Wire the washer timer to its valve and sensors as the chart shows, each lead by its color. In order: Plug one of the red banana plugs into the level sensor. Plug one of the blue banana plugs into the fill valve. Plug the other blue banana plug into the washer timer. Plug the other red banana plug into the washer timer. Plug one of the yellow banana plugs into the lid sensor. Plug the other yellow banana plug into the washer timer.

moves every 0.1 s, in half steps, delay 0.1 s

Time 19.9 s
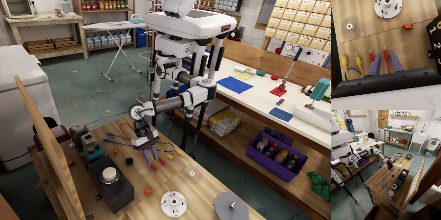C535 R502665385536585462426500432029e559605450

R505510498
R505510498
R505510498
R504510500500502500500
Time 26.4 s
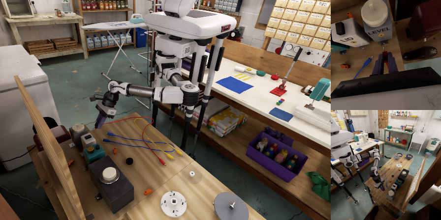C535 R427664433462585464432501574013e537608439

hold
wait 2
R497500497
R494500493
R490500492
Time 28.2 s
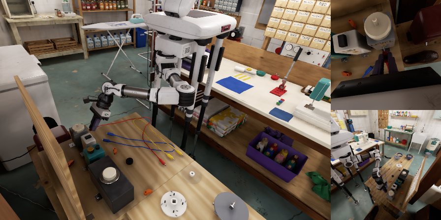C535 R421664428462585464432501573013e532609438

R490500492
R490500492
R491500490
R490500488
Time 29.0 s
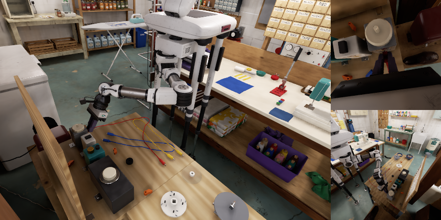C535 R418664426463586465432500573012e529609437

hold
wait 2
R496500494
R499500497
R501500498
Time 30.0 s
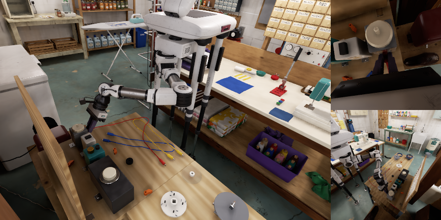C535 R418664425462585464432501573012e529609437

hold
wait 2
R502500501500500500516
hold
hold
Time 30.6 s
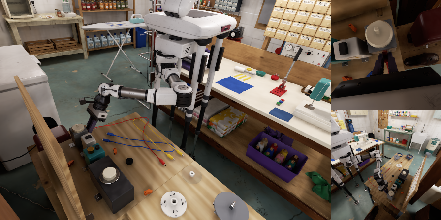C535 R418664425462585464432501573012e529609437

hold
hold
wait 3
R510486508
R522470517500502500500
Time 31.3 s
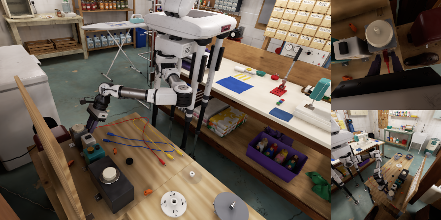C535 R418664426462585464432501573028e529609437

R532456523500512500500
R534452523501522498500
R533460521501530498500
R529472515500536500500
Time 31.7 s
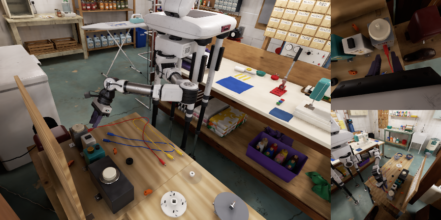C535 R424656430460586467438501578028e537605439

R527480508502538501500
R530486505503538499500
R532494499501538498500
R534504495501538498500
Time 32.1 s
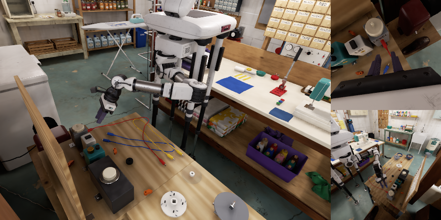C535 R430651432453586480460500592028e547606443

R530514494501538498500
R527520495500538500500
R523526500500538500500
R522530499501538498500
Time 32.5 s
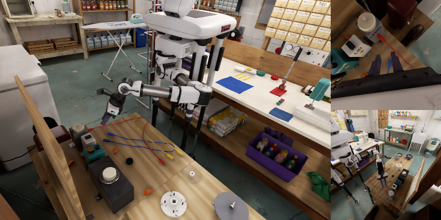C535 R436653431450586493487500599028e554612446

R516532502499538497500
R515534501499536497500
R515540506501532498500
R515544506500526500500
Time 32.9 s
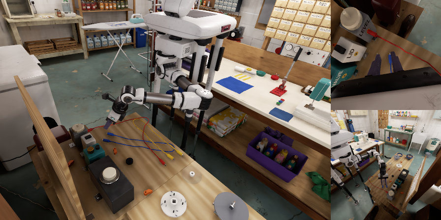C535 R440660432451587507514500599028e556618447

R515542506500516500500
R511532504
R505520504
R504510501
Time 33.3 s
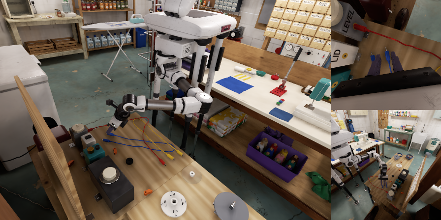C535 R443668433452587513526500596028e557624449

R502504501
hold
hold
hold
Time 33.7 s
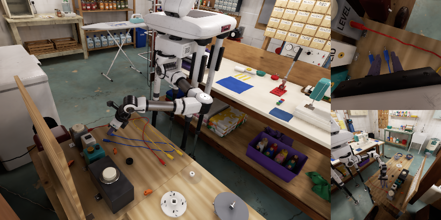C535 R443670433452587513526500597028e558625449

R500502500
R497506501
R497510501
R497512501500498500500
R499512502
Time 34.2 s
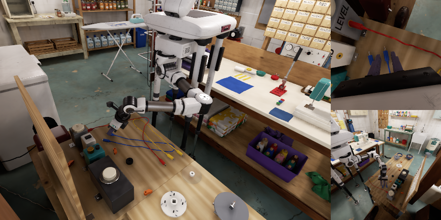C535 R443671433452587513526500597028e557625449

R499512502
R500512500
R500512500
R500510500
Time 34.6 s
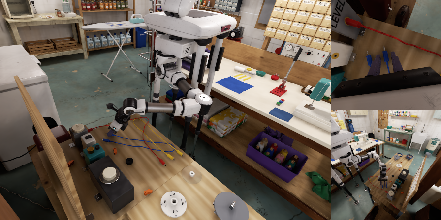C535 R443673433452587512525500597028e558626449

R500508500
R500506500
R500506500
R500506500
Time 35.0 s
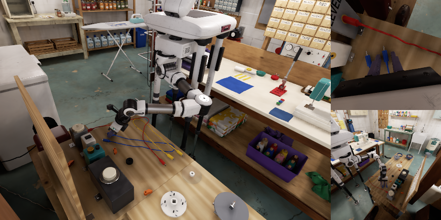C535 R443675433452587513525500597028e558627449

R500500500
hold
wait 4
R498500499500500500472
hold
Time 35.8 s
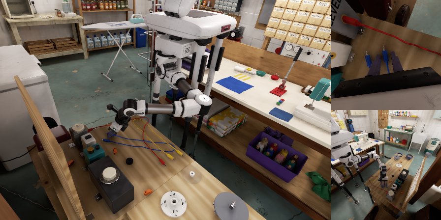C535 R443675434452587513525500597028e558627449

hold
hold
hold
hold
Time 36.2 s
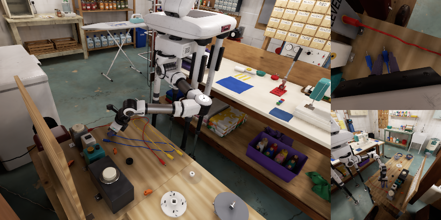C535 R443675433452587513525500597013e557627449

R500498500
R503488499
R505470493
R511446489500492500500
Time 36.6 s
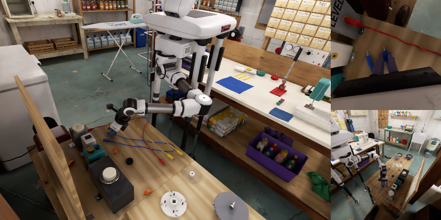C535 R443673433452587512525500597013e557627449

R514426484500484500500
R518424481500474500500
R517438478500466500500
R520454475500462500500
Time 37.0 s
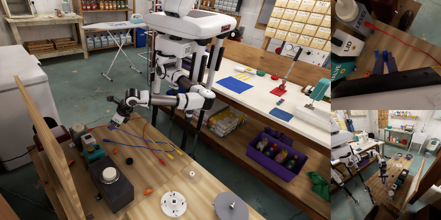C535 R446659430451587506512500599013e560619450

R523462472500462500500
R526470469500462500500
R528480464500460500500
R532492459500460500500
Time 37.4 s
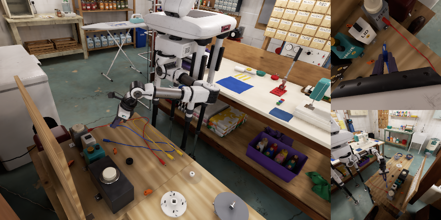C535 R451652424452587492484500599013e565612453

R532502459500460500500
R532510459500462500500
R530514460500462500500
R524522458500460500500
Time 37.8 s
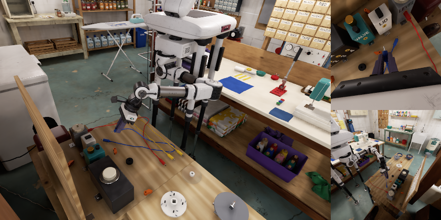C535 R458652415456587479457500590013e568608456

R516528457500460500500
R497538456500466500500
R477546457498476499500
R470542465498486499500
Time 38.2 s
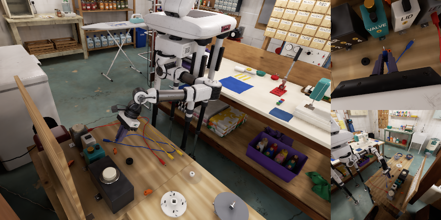C535 R459659406463587468435500576013e567608455

R473526475
R481512482
R489504489
R495502496
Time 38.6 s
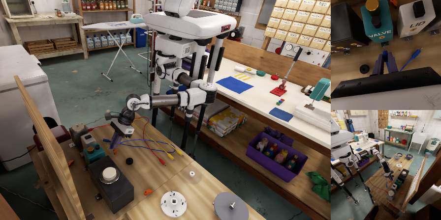C535 R454664401464587466432501573013e561610450

hold
R498500499
hold
hold
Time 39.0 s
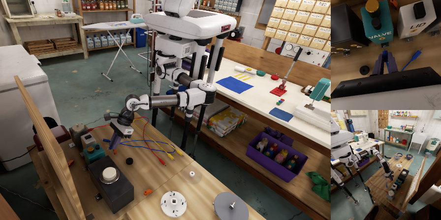C535 R454664401464587466432501573013e560610450

hold
R499498497
R496498494
R492500493
R492500493
R492500493
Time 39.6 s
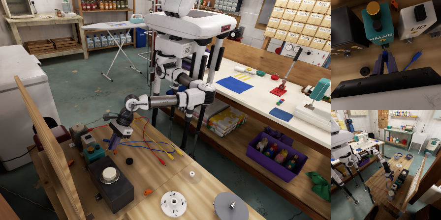C535 R453664400464587466432501573013e559610449

R492500493
R490500492
R490500492
R492500493
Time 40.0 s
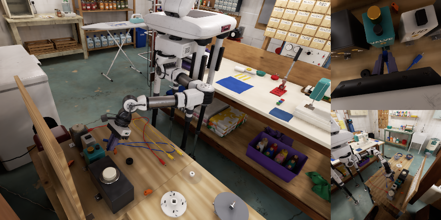C535 R451664398464587466432501573013e557610448

R494500493
R496500494
R497500497
R497500497
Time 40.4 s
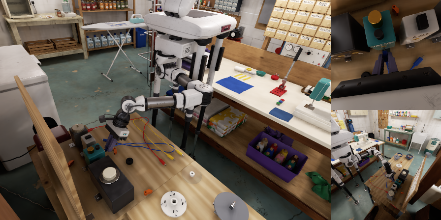C535 R450664397464587466432501573013e555610447

R495500496
hold
hold
hold
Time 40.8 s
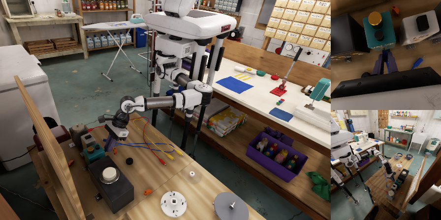C535 R449664396464587466432501573013e555610447

R497500497
R494500493
R490500492
R489500489
R489500489
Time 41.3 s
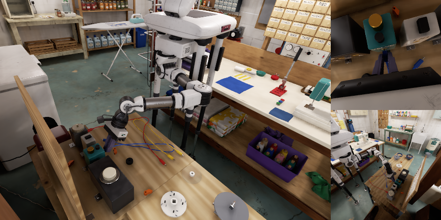C535 R448664396465587466432501573013e554610446

R488500487
R486500486
R486500486
R489500489
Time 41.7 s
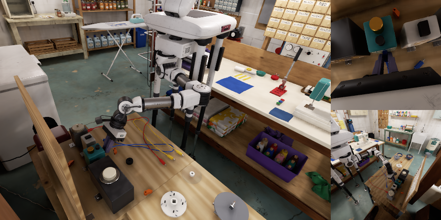C535 R447664395465588467432501573013e552610445

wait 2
R494500493
R497500497
R498500499
R500500500
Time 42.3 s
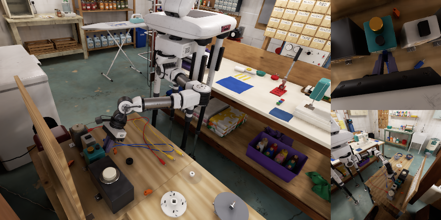C535 R447664395465587467432501573013e552610445

R502500501
hold
hold
R501500503500500500515
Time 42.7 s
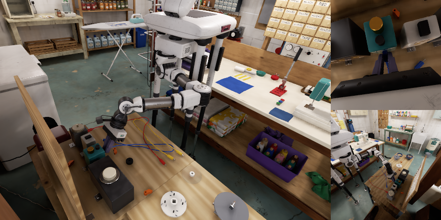C535 R447664395464587466432501573013e553611446

hold
hold
hold
hold
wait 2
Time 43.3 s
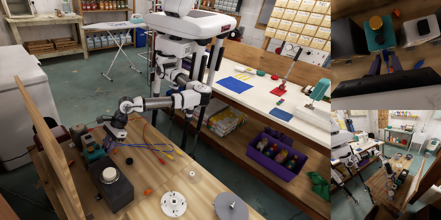C535 R448664395464587466432501573028e553611446

hold
R508484507
R517468517
R524456528500512500500
R524452534500526500500
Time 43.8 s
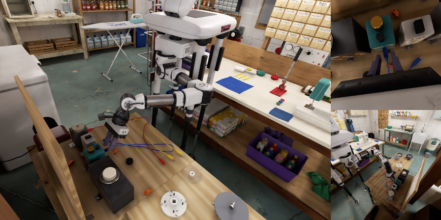C535 R450660397464587466432501574028e555609447

R518458532500534500500
R508470531500538500500
R495482530500540500500
R488490532502540501500
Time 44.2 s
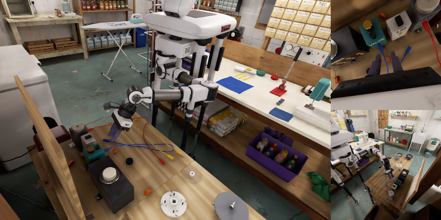C535 R453652404457587476453501588028e561607451

R482500532502540501500
R478510530500540500500
R477516528500538500500
R479520527500538500500
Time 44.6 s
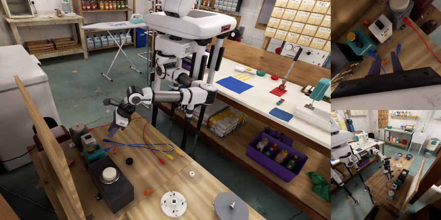C535 R449652411451587490480501598028e561611450

R481524527500540500500
R482526525500540500500
R484532526500534500500
R484536526500528500500
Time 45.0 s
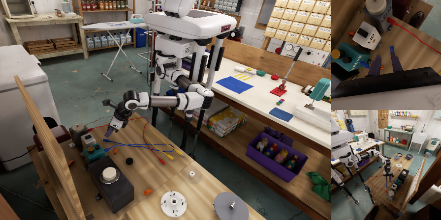C535 R445657416450587504508500600028e557617448

R486534525502516501500
R490528520502506501500
R493518512500502500500
R498510506
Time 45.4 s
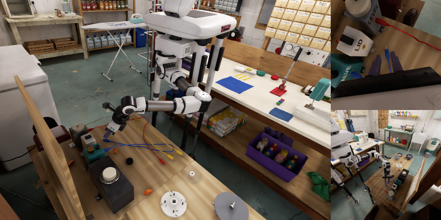C535 R442664421451587509518500598028e555621447

R499504502
hold
hold
R497502501
R497506501
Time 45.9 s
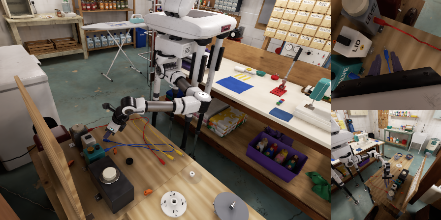C535 R442665421451587509518500598028e555622447

R497508501
R497510501
R496510500
R496510500
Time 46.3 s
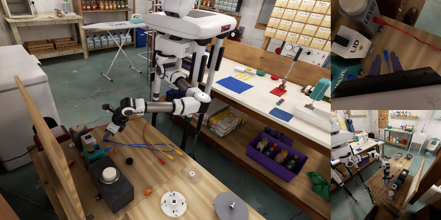C535 R441667421451587509518500598028e555622447

R496510499
R498512499
R498512499
R497510501
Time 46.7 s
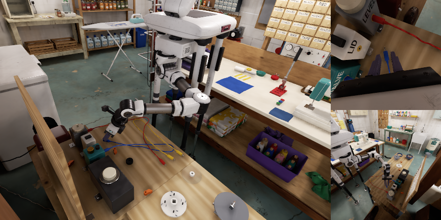C535 R441669421451587509518500598028e554624447

R497510501
R497510501
R498510499
R500510500
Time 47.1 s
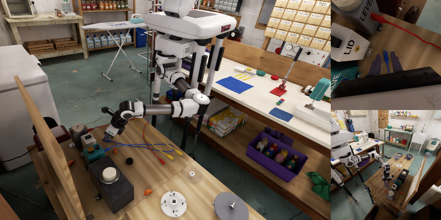C535 R440671422451587509518500598028e554625446

R500510500
R500510500
R498512499
R500512500
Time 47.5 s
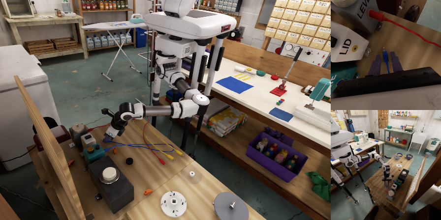C535 R440673422451587509518500598028e553626447

R500510500e499514502
R500508500
R500506500
R500500500
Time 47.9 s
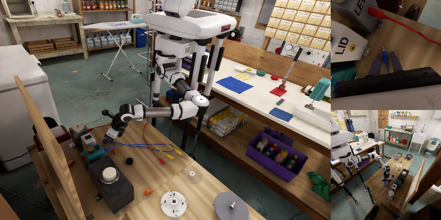C535 R440675422451587509518500598028e553628447

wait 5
R500500500500500500472
hold
R500498500
hold
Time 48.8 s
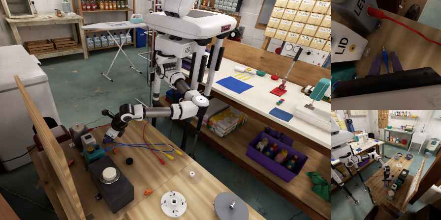C535 R440675422451587509518500598028e553628447

hold
hold
R501494498
R503476497
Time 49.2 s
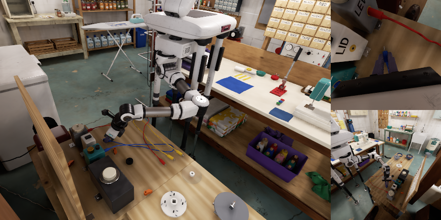C535 R440675422451587509518500598013e553627447

R506450496
R509422493500498500500
R510400491500492500500
R512390490500482500500
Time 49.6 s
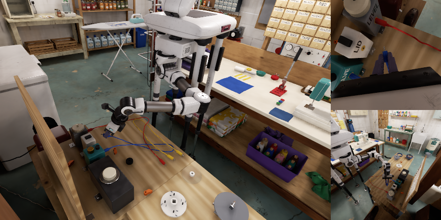C535 R441662420451587508517500599013e554623447

R518390485500472500500
R531396475500466500500
R546410462500464500500
R565436445500462500500
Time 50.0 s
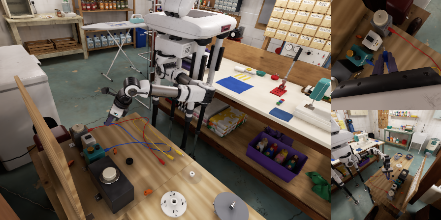C535 R446640416450587498496500600013e557609448

R580462434500462500500
R587486426500462500500
R590504425500460500500
R590514425500460500500
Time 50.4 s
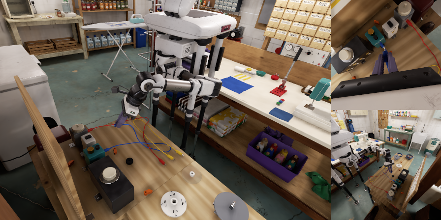C535 R463633403452587485469500595013e566603455

R585524425500460500500
R575544425500460500500
R553568432498464499500
R523588449498468499500
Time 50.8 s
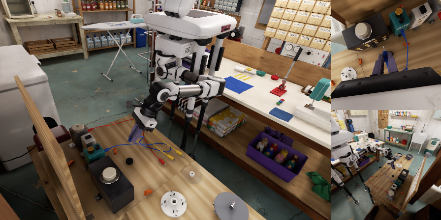C535 R480640387458587472444500583013e572604460

R496598464498476499500
R480592473500486500500
R477574476500494500500
R477546481
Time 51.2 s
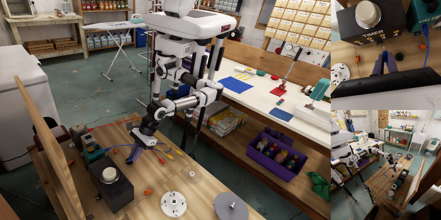C535 R480659380463587466432500573013e571611458

R480524484
R487510489
R493504495
R496500499
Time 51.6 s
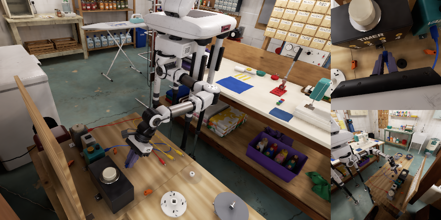C535 R476664377464587466432500573013e567614455

hold
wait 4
R497500497
R494500493
R492500493
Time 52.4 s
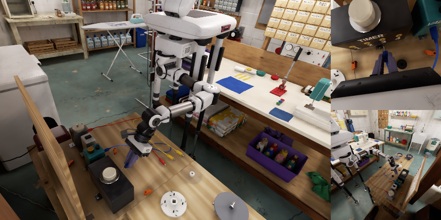C535 R476664376463586465432500573013e566614454

R494500493
R494500493
R492500493
R491500495
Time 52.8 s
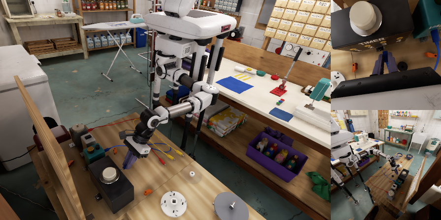C535 R474664375463586466432500573013e564614453

R491500495
R494500493
R494500493
R492500493
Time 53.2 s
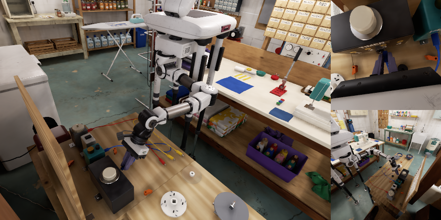C535 R473664373463586466432500573013e563614452

R490500492
R491500490
R491500490
R489500489
